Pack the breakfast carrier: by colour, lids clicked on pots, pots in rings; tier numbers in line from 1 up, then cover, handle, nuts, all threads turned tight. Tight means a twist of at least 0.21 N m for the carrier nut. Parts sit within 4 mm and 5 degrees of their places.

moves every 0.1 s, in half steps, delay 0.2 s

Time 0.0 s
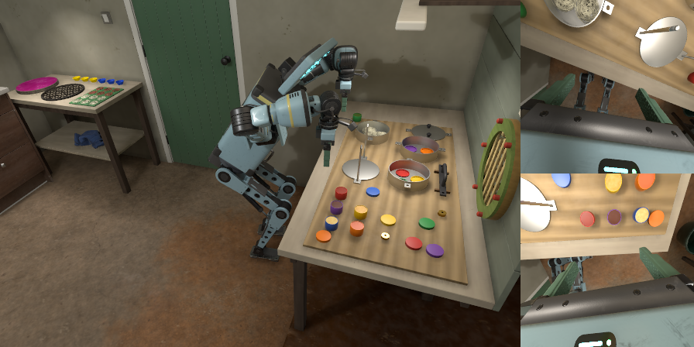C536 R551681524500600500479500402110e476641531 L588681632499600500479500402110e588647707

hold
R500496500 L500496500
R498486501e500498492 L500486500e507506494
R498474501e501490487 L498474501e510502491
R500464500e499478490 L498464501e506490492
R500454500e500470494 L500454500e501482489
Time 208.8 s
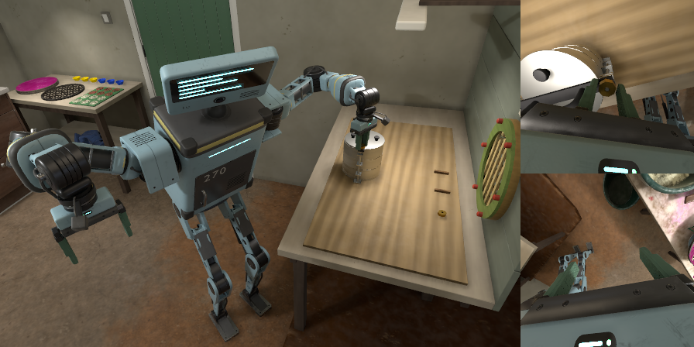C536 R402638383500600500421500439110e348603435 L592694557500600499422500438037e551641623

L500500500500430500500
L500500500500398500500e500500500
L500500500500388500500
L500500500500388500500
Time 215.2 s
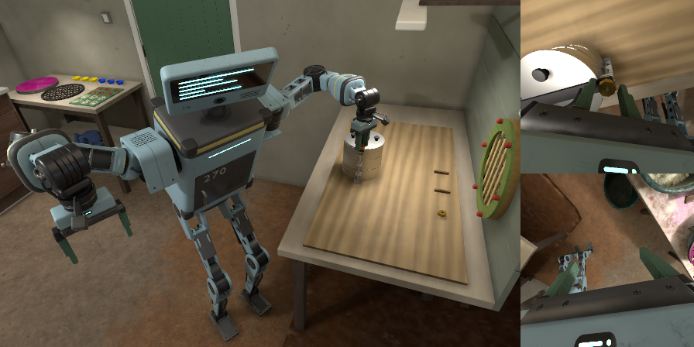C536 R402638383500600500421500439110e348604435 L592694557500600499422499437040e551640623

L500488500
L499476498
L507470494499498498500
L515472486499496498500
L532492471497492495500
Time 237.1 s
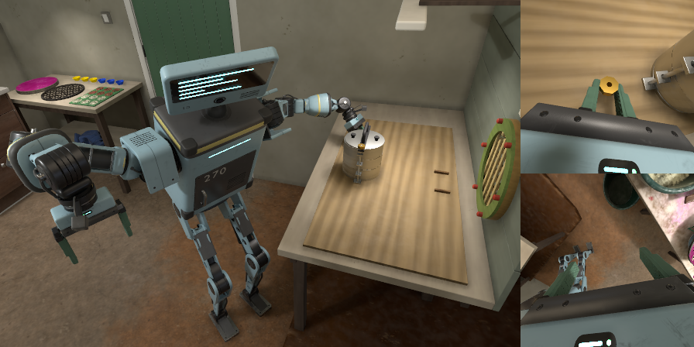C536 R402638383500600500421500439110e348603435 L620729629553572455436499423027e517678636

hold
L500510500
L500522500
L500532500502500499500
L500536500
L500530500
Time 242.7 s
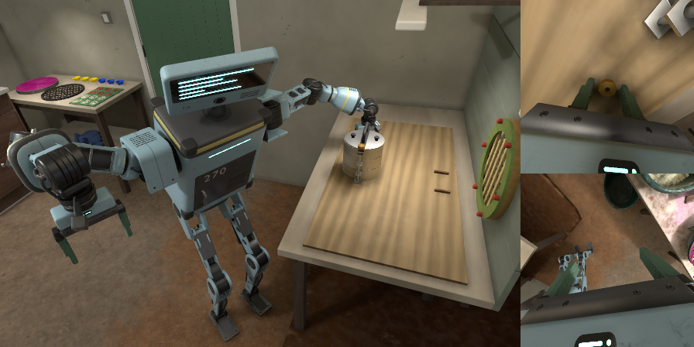C536 R402638383500600500421500439110e348603435 L619739630501600500400501492045e546657627

L500500500500500500469
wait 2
L500494500
L500482500
L498460499
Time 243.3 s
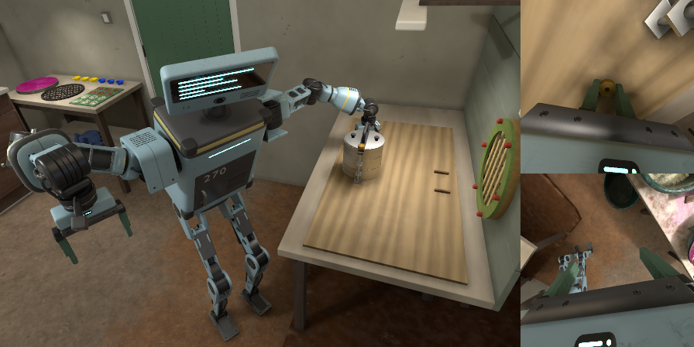C536 R402638383500600500421500439110e348603435 L619738630501600500400501492027e546657627

L496434493501496502500e485490512
L494414485501490502500
L493402473500484500500
L490398470500482500500
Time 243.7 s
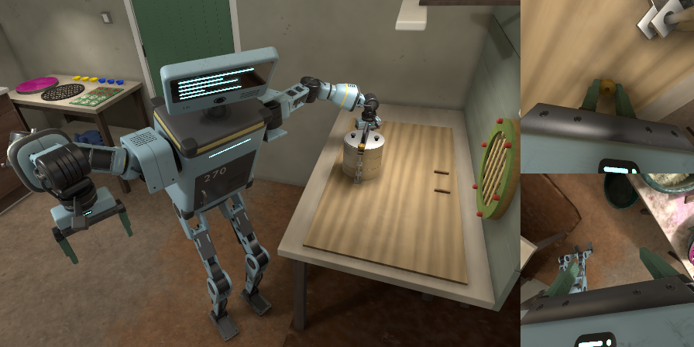C536 R402638383500600500421500439110e348603435 L619727629500600500401500490027e543654630

L491396465500482500500e487484507
L491398465500482500500e495488503
L491398465501482502500e501486498
L491406465501482502500
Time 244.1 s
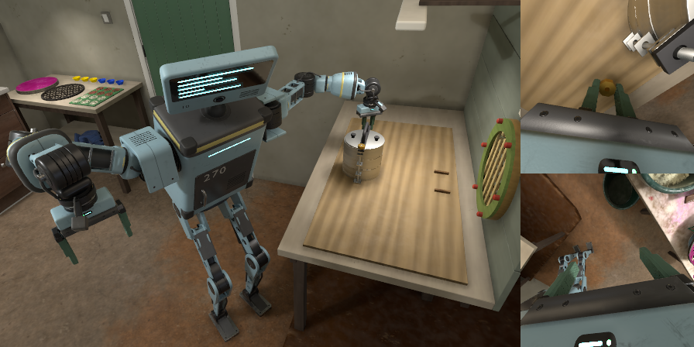C536 R402639383500600500421500439110e348603435 L617705622501600500403501477027e540649632

L490418461500482500500e507476496
L489440451500484500500e503464497
L486470438500486500500e499466498
L486492439498488501500e499482498
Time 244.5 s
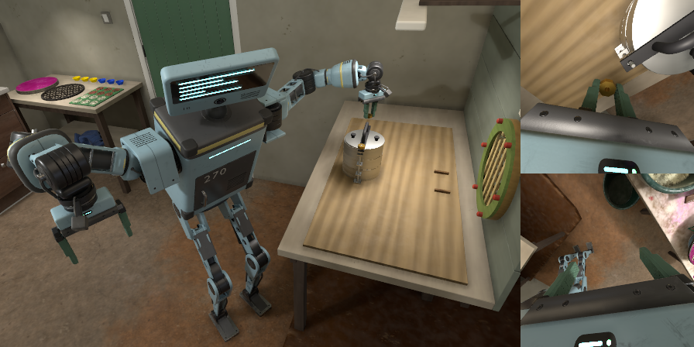C536 R402638383500600500421500439110e348603435 L615685614501600500407501464027e540644631

L490498455498490501500
L493500475498494501500
L497500490
hold
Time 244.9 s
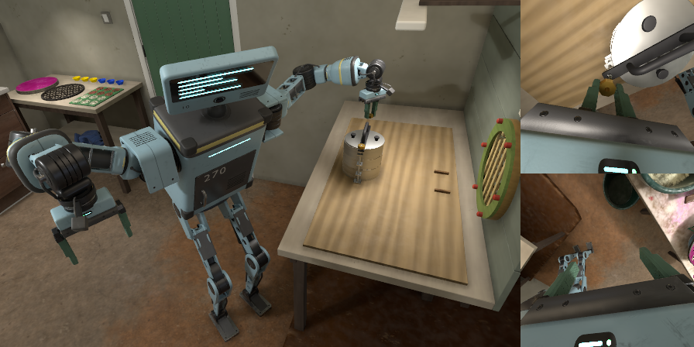C536 R402639383500600500421500439110e348603435 L612683602500600500410500456027e541641631

hold
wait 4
L497512505
L494524508
L494530508
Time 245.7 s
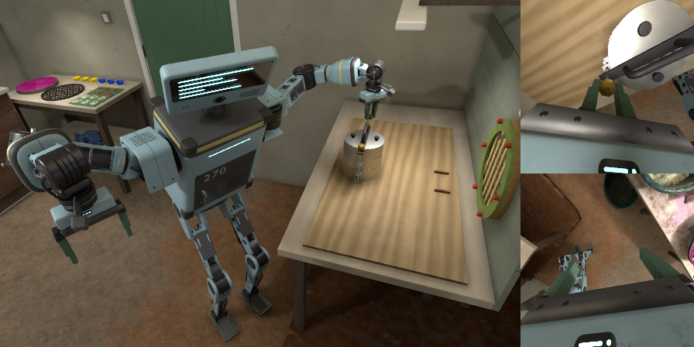C536 R402638383500600500421500439110e348603435 L612684602500600499410500456027e540641631

L497530505
L499526502
L500522500502502499500
L500520500
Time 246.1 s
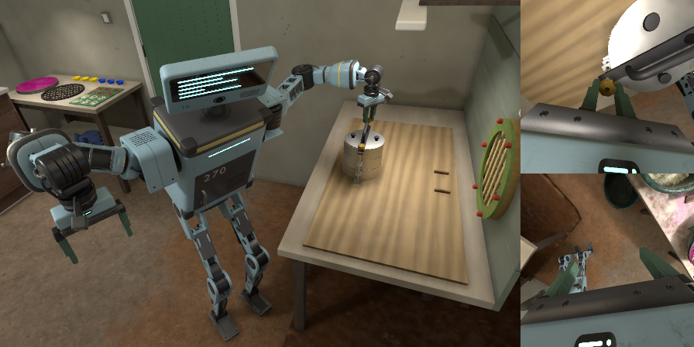C536 R402638383500600500421500439110e348603435 L611690603500600499410500456027e539641632

L500516500500500500500
hold
L500508500
hold
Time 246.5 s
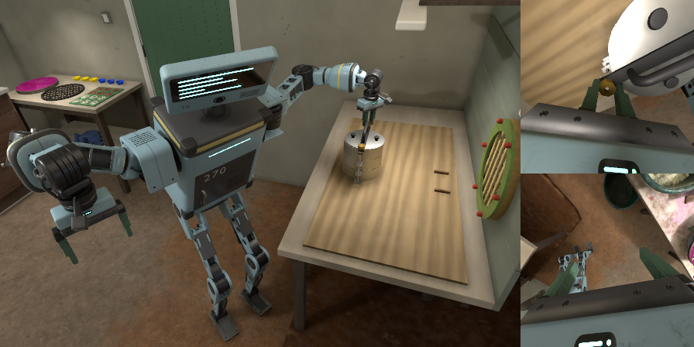C536 R402639383500600500421500439110e348603435 L611693603501600500410501456027e539641632

hold
L500508500500546500500e502508499
L501508502500594500500e502508499
L501506502500610500500e502506499
L501506502500612500500
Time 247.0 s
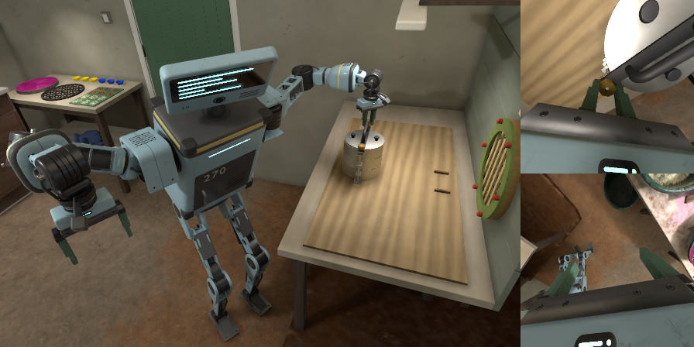C536 R402639383500600500421500439110e348603435 L611693603501600500401501488027e539642632

L501506502500612500500e502504499
L501506502500612500500
L501506502502612499500e502506499
L501506502502612499500
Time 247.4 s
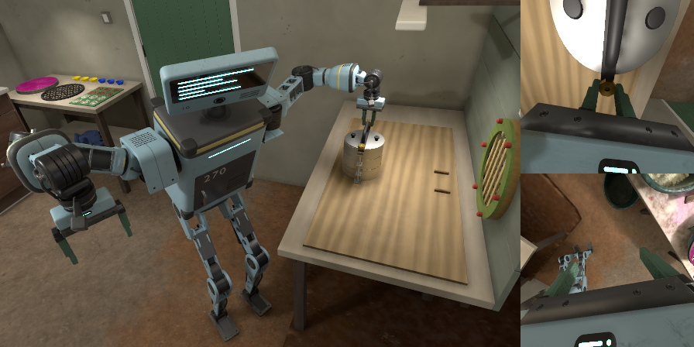C536 R402639383500600500421500439110e348604435 L611693603501600500424501565027e539643632

L501506502500612500500e499508502
L501506502500614500500
L501504502502612499500e500504500
L501504502502612499500
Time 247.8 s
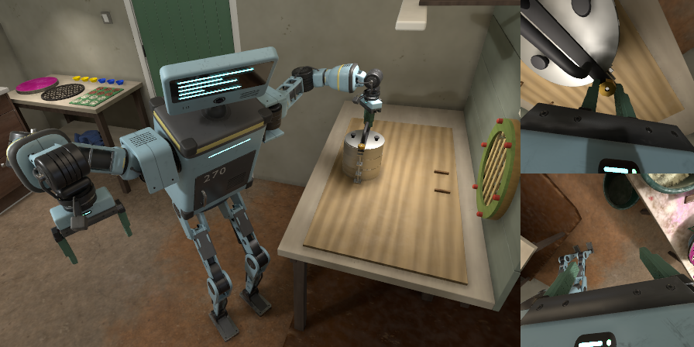C536 R402638383500600500421500439110e348603435 L611693603501600500498500600027e539644632

L501504502500612500500e500506500
L501504502500612500500
L501504502502612499500e502502499
L502504501502614499500
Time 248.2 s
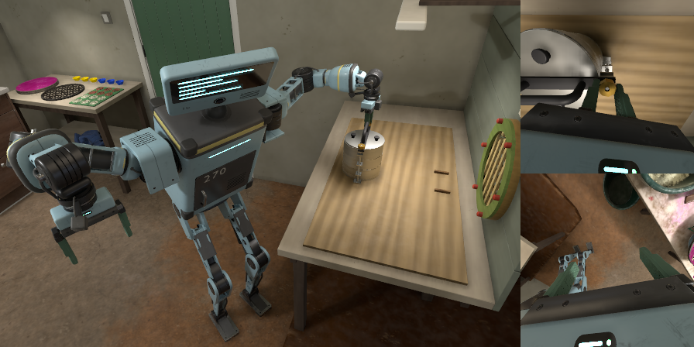C536 R402638383500600500421500439110e348604435 L611693603500600500573500569027e539644632

L502504501500612500500e502502499
L502502501500612500500
L501502502500612500500e502504499
L501502502499612498500
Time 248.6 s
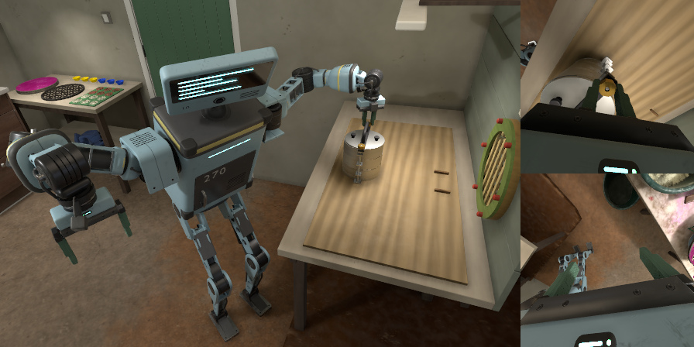C536 R402638383500600500421500439110e348603435 L611693603500600500600500492027e539644632

L502502501499612498500e502504499
L502502501500612500500
L502502501500612500500e500506500
L501502502500612500500
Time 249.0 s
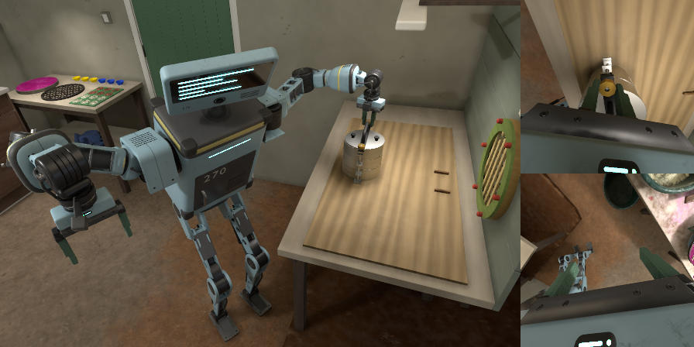C536 R402639383500600500421500439110e348604435 L611693603500600500561500421027e539645632

L500502500499612498500e497504503
L500500500500604500500
L500500500500566500500
hold
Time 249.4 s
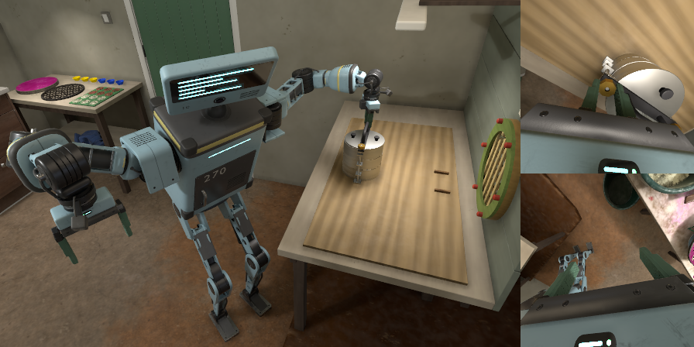C536 R402638383500600500421500439110e348603435 L611693603500600500484500401027e539645632

L500500500500504500500
hold
hold
L500500500500500500510
hold
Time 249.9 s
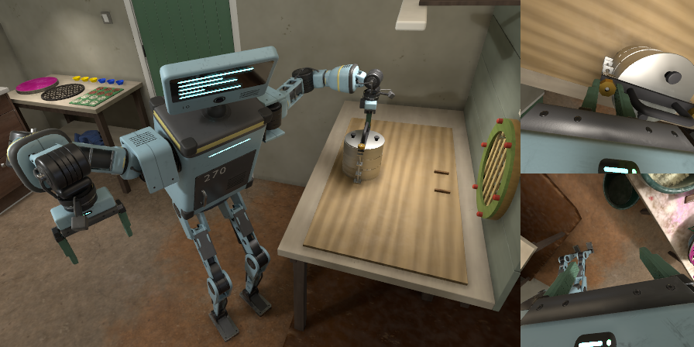C536 R402638383500600500421500439110e348603435 L611693603500600500473500404027e539645632

hold
hold
L500500500500492500500
L501500502500452500500e500506500
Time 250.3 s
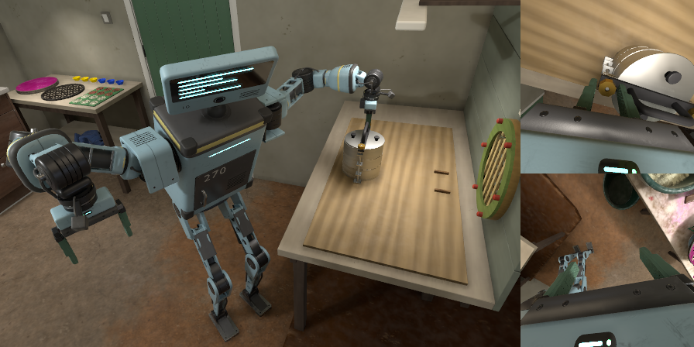C536 R402638383500600500421500439110e348603435 L611693603500600500473500404037e539645632

L501500502500410500500
L502500499500392500500e500502500
L500500500500388500500
L500500500500388500500e500498500
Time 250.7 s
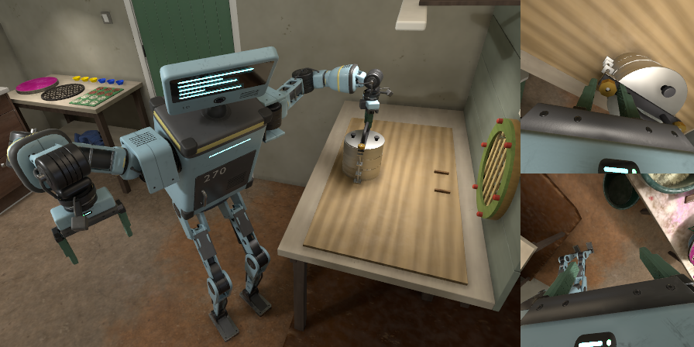C536 R402638383500600500421500439110e348603435 L611693603500600500518500402037e539646632

L500500500500388500500
L500500500500388500500e500500500
L500500500500388500500
L500500500500388500500e498500501
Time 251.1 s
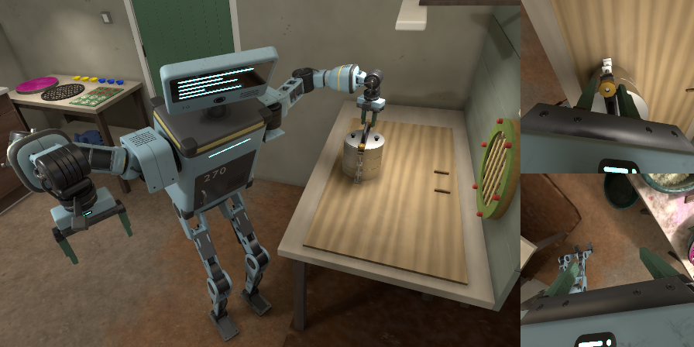C536 R402639383500600500421500439110e348603435 L611693603500600500585500448037e539645632

L500500500500388500500
L500500500500388500500e498500501
L500500500499388498500
L500500500500388500500e500498500
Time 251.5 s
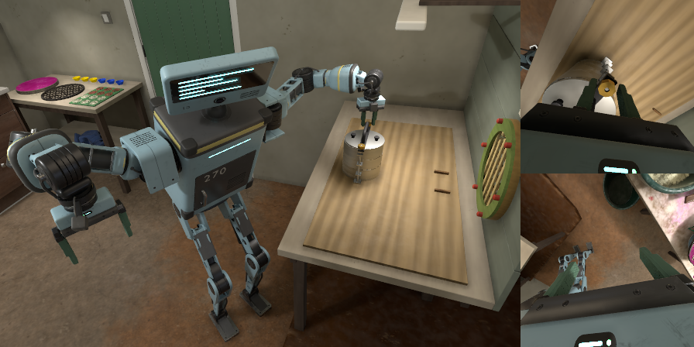C536 R402638383500600500421500439110e348603435 L611693603500600500596500529037e539645632

L500500500500388500500
L502500499500388500500e500500500
L500500500500388500500
L499500498500388500500e500500500
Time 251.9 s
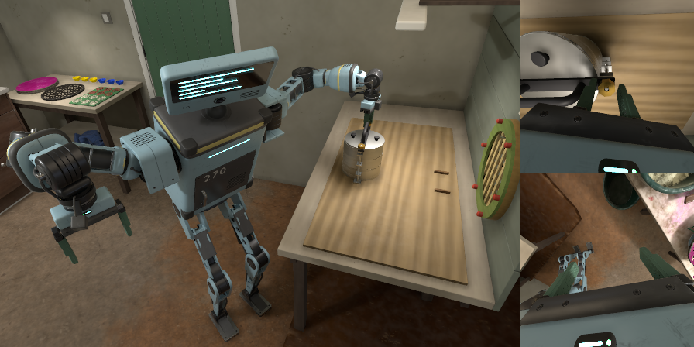C536 R402638383500600500421500439110e348603435 L611693603501600500541500591037e539644632

L500498500500388500500
L500498500500388500500e500498500
L500500500500388500500
L500500500500388500500e500498500
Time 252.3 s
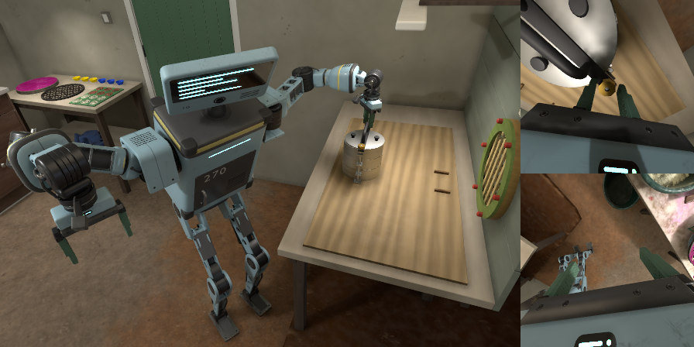C536 R402638383500600500421500439110e348603435 L611693603500600500459500591037e539643632

L500500500500388500500
L500500500500386500500e500498500
L500500500500388500500
L500500500500388500500e500498500
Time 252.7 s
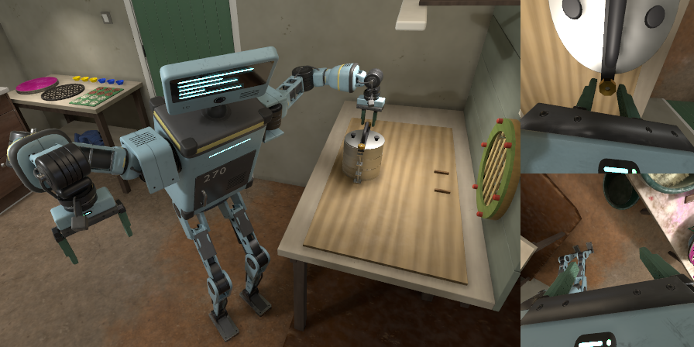C536 R402639383500600500421500439110e348603435 L611693603500600500405500530037e539643632

L500500500500396500485
L500500500500434500500
hold
hold
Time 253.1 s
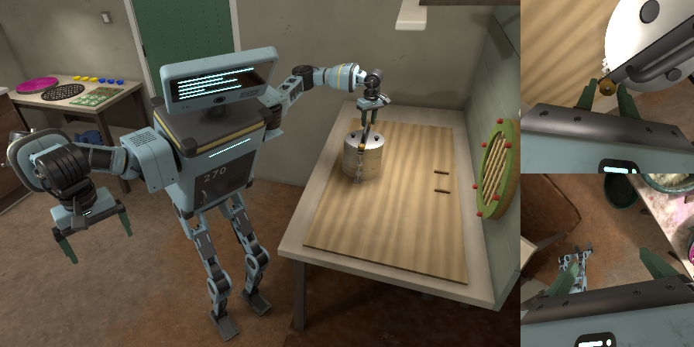C536 R402638383500600500421500439110e348603435 L611693603500600500411500454028e539642632

L502500499500508500500
L502500499500546500492e500508500
L502500499500590500500
L500500500500610500500e502504499
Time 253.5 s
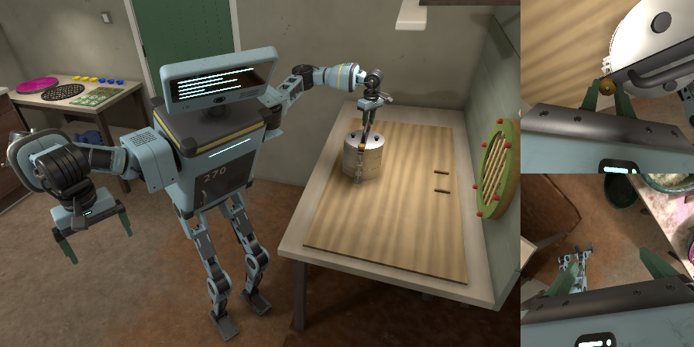C536 R402639383500600500421500439110e348603435 L611693603500600500410500456027e539642632

L500500500500614500500
L500500500500612500500e502506499
L500500500500612500500
L500500500500612500500e502506499
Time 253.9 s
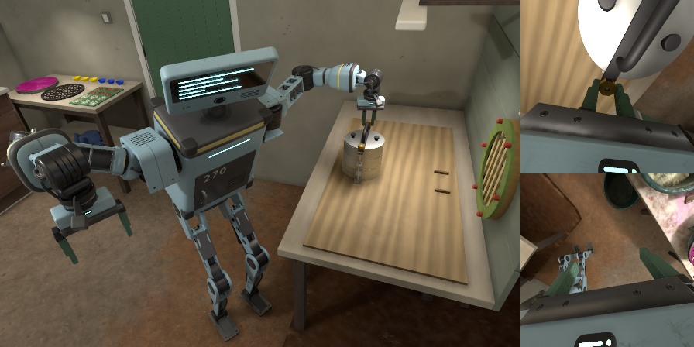C536 R402638383500600500421500439110e348603435 L611693603501600500406501535027e539643632

L500500500500612500500
L500500500500612500500e502504499
L500500500500612500500
L500500500500612500500e502502499
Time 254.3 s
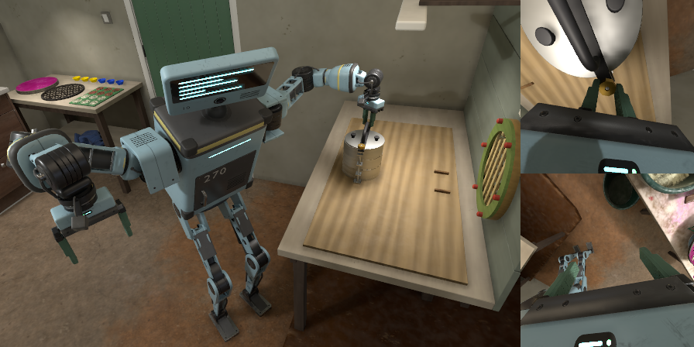C536 R402638383500600500421500439110e348604435 L611693603501600500463500593027e539644632

L500500500500612500500
L501500502502614499500e502504499
L501500502502612499500
L501500502500612500500e502504499
